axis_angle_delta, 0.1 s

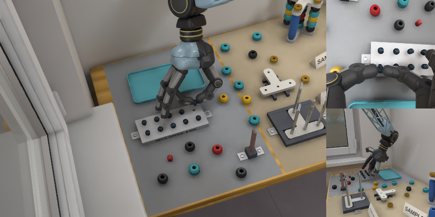R 656 302 826, -49 9 -87, -7 99 13, 7, tips 0 -17 158, 30 94 176, 0 13 161, -30 95 176. Base. Camera -47 462 1715, 62 -6 -78, -19 -98 -8

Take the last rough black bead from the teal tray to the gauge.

position: 0.2 0.4 -0.9; rotation: 0.21 -0.92 -0.32 2.7; gripper: 0.0; thumb: 0.0 1.0 -0.5; index: 0.0 0.0 0.0; middle: 0.0 -1.6 -0.9; ring: 0.0 0.0 0.0
base: 0.0 0.0 0.0
